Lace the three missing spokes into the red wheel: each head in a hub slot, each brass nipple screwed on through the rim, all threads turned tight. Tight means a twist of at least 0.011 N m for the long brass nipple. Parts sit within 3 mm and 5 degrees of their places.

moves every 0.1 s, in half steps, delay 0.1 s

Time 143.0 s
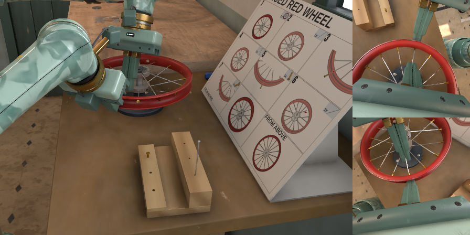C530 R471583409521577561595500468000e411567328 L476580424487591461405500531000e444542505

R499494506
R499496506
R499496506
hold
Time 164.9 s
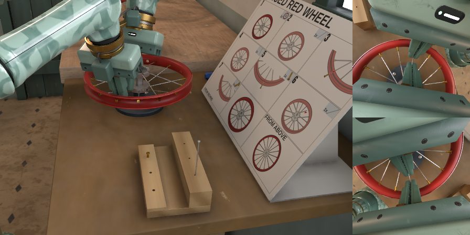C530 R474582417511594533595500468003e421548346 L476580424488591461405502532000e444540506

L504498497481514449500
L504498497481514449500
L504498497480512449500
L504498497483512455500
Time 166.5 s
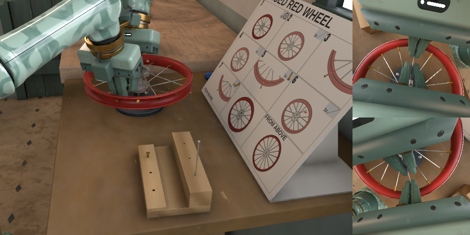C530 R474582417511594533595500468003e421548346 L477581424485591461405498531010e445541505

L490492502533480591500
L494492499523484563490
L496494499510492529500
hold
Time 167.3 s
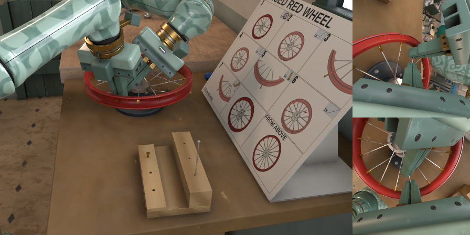C530 R474582417511594533595500468003e421548346 L475579424434570473426434510000e452537480

L502502500485512456500
L504502499482512451500
L504502499481512449500
L504502499481512449500
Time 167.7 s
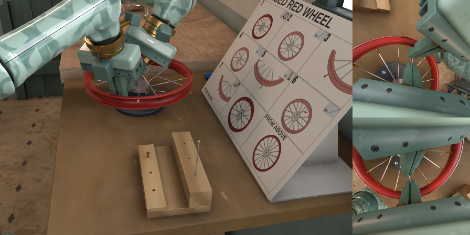C530 R474582417511594533595500468003e421548346 L475580424456585469410461521000e449538493

L504500499481514449500
L504500499481514449500
L504500499481512447500
L504500497481512447500
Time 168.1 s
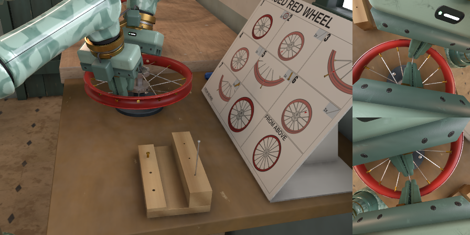C530 R474582417511594533595500468003e421548346 L476580424488591461405502532000e444540506

L504500497481514449500
L504498497481514449500e465514550
L504498497480512449500
L504498497482512453500
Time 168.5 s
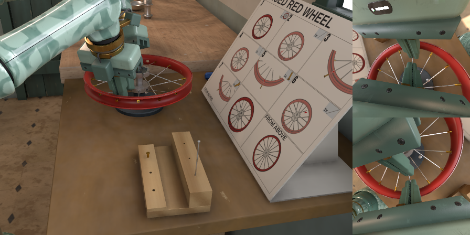C530 R474582417511594533595500468003e421548346 L477580423519583448417542537000e437544517

L504498497486510462500
L502498498491506475510
L500500498494502489500
hold
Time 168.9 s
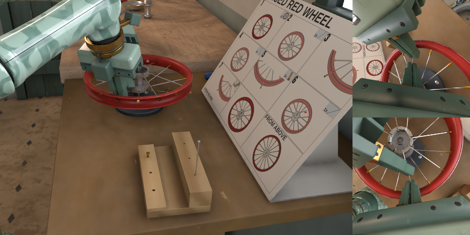C530 R474582417511594533595500468003e421548346 L478579423538569438436568537009e430547524

hold
L500502500508496519500
L498504502521488553500
L495504503531482582500
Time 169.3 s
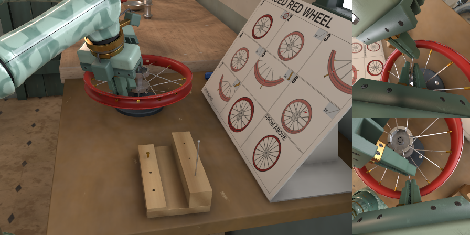C530 R474582417511594533595500468003e421548346 L478580423536571439433565536010e431547523

L491502504536478599500
L486500503540476606500
L486496503540474608500
L488494500537476603500
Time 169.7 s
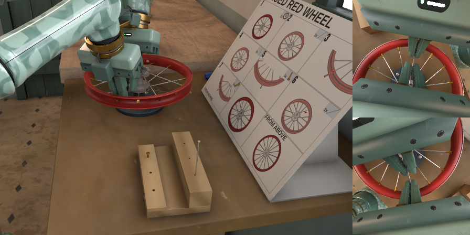C530 R474582417511594533595500468003e421548346 L477581424485591461405498531010e445541505

L490492500531480592500
L494492499521484565490
L496494499510492529500
L496496501503498505500
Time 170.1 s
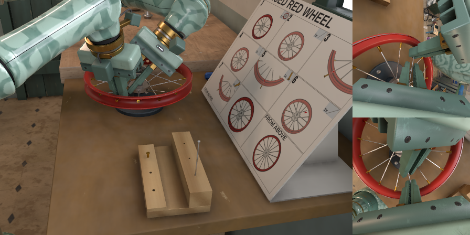C530 R474582417511594533595500468003e421548347 L475580424435571473425435511010e452537481

L498498500
hold
hold
hold
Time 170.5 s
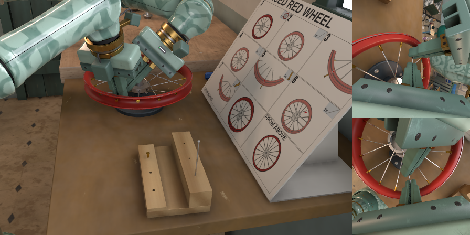C530 R474582417511594533595500468003e421548346 L475579424433569473427433509000e452537480

hold
L498500500499502494500
L500502500494504481500
L500502500489508467500
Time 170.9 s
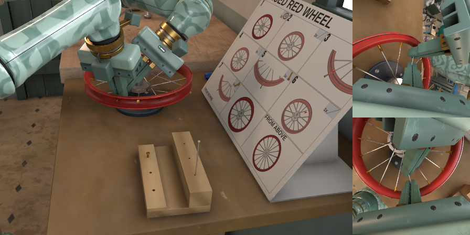C530 R474582417511594533595500468003e421548346 L475579424436572473424436511000e452537481

L502502500485512456500
L502502500482512451500
L504502499481512447500
L504502499481514447500
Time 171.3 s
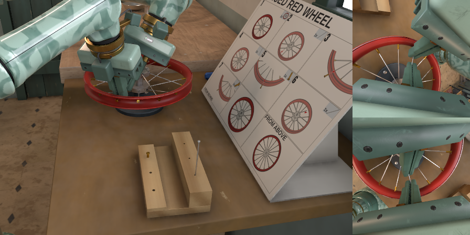C530 R474582417511594533595500468003e421548346 L475580424460586468409466522000e449538493

L504502497483514448500
L504502497481512449500
L504500497481512449500
L504500497481514449500
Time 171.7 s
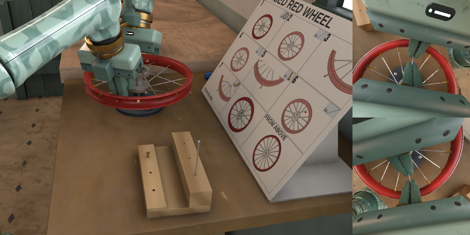C530 R474582417511594533595500468003e421548346 L476580424493591459406507533000e444540506

L504500497481514449500
L504500497481512447500e464514552
L504500497481512449500
L503498495483512455500
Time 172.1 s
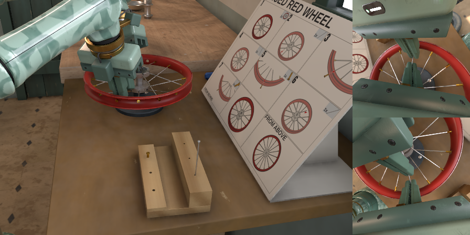C530 R474582417511594533595500468003e421548346 L477580423523581447420547537000e437544517

L503498495484510462500
L501498496489506474510
L500500498496504489500
hold
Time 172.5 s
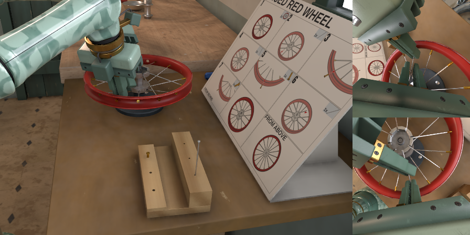C530 R474582417511594533595500468003e421548346 L478579423539568438437569536010e430547524

L500500500
hold
hold
L498504500513490534500
L496506503526482570500
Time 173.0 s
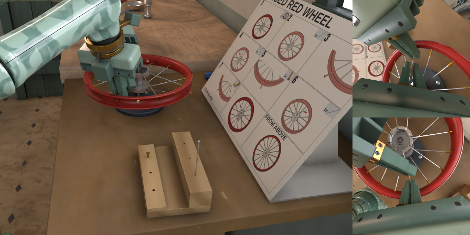C530 R474582417511594533595500468003e421548346 L478579423538568438437569537010e430547524

L494504501535478593500
L488500502537476605500
L486496503538474609500
L486494503538476607500
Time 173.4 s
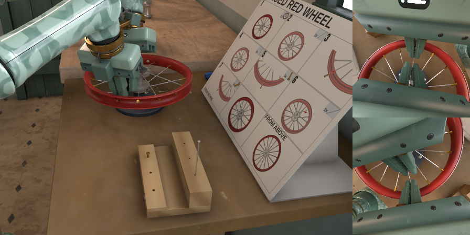C530 R474582417511594533595500468003e421548346 L477581424494591458406509533010e443541508

L488492500534478597500
L491490498528480580490
L496492499517488545500
L498496498505496515500
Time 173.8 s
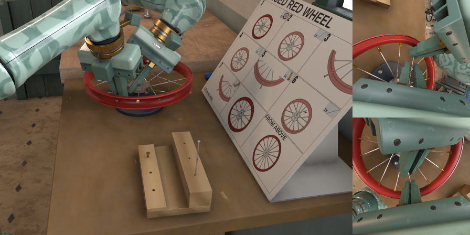C530 R474582417512594533595500468003e421548346 L475580424438573473422438512001e452537483

hold
L500498498500500498500
L500500500495504487500
L502502500490506471500
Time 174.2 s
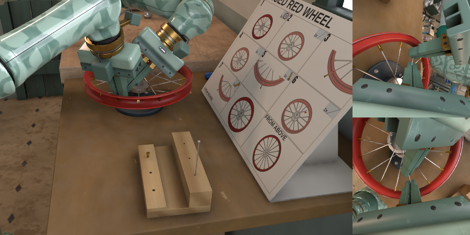C530 R474582417512594533595500468003e421548346 L475579424433569473427433509000e452537480

L502502500488510460500
L504500497484512450500
L504500497481512449500
L504500497481512449500
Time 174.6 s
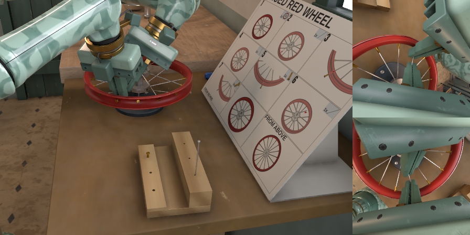C530 R474582417511594533595500468003e421548346 L475580424453583470412457519000e450537491

L504500497481512449500
L504500497481514447500
L504498497481514449500
L504498497481512449500
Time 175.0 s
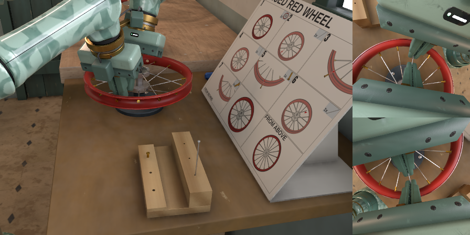C530 R474582417511594533595500468003e421548346 L476580424485591462405497531000e445539505

L503498495481512449500
L503498495481512449500
L503498495481512449500e465514548
L503498495482512451500
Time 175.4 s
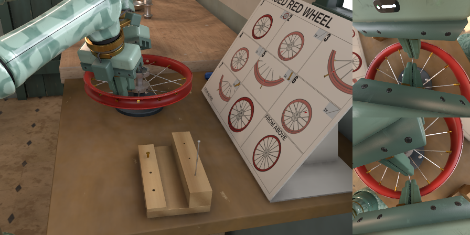C530 R474582417511594533595500468003e421548346 L477580423516585450415538536000e438543516

L501496496483510458500
L501496496487508468510
L499498496492504481500
hold
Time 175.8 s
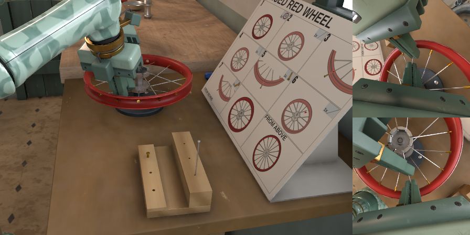C530 R474582417511594533595500468003e421548346 L478579423537570439435567536009e431546524

L500500500500500500500
L500500500504498507500
L498502502513492536500
L497504505524484569500
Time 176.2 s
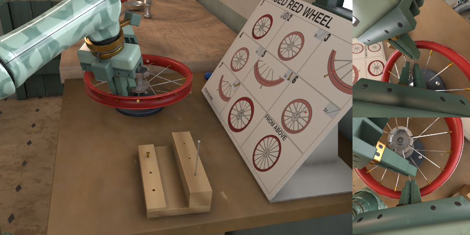C530 R474582417511594533595500468003e421548346 L478580423538569438436568536010e431547524

L495504503533480591500
L490502502539476602500
L486498503540476608500
L486496503538476609500
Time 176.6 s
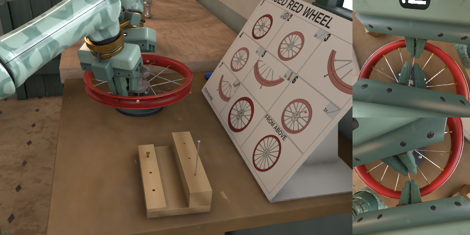C530 R474582417511594533595500468003e421548346 L477581424494591458406509533010e443541508

L488494500534478597500
L491492498528480580490
L496492499515488546500
hold
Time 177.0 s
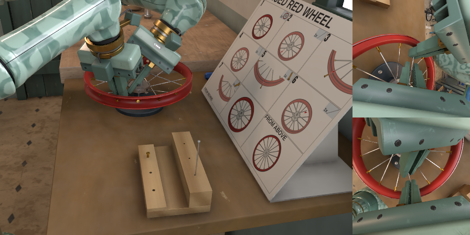C530 R474582417512594533595500468003e421548346 L475580424437573473423438512001e452537483

hold
hold
L500500500497502486500
L502500500492506473500
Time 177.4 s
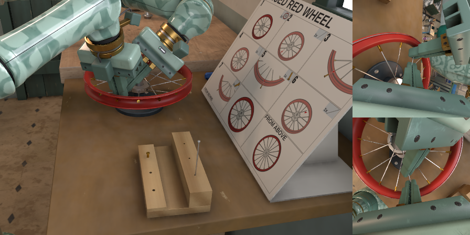C530 R474582417512594533595500468003e421548346 L475579424433569473426433510000e452537480

L502500500486510460500
L504500499482512451500
L504500497481512447500
L504500497481512447500
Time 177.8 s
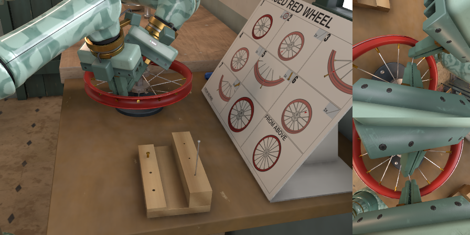C530 R474582417511594533595500468003e421548346 L475580424453583470412457519000e450537491

L504500497483512448500
L504498497483512448500
L504498497481514449500
L504498497481514449500
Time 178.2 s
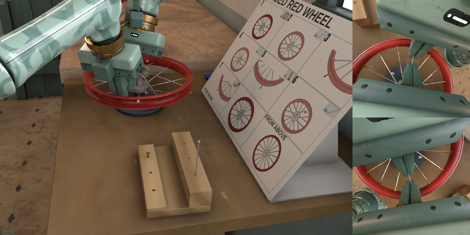C530 R474582417511594533595500468003e421548346 L476580424485591462405497530000e445539504

L504498497481512449500
L504496497481512449500
L504496497481512449500e463512550
L503496495482512451500
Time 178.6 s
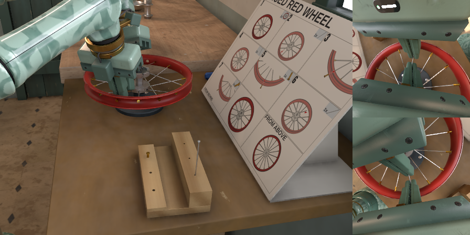C530 R474582417511594533595500468003e421548346 L477580423516585450415538537000e438543516

L501496496483510456500
L501496496487508466510
L500498498494506483500
L498500500499502496500
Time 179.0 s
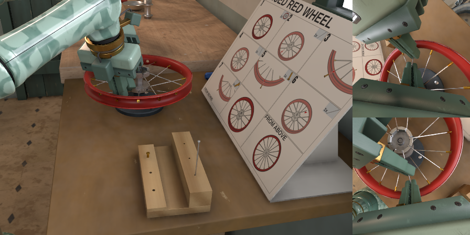C530 R474582417511594533595500468003e421548346 L478579423538569439435567536010e431546524

hold
L500500500501498506500
L500504502513490534500
L496506503524484569500
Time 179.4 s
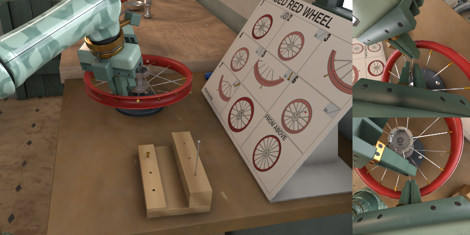C530 R474582417511594533595500468003e421548346 L478579423538569438436568536010e431546524

L492504502533480591500
L488500502537476605500
L486496503540476608500
L486494503538476607500
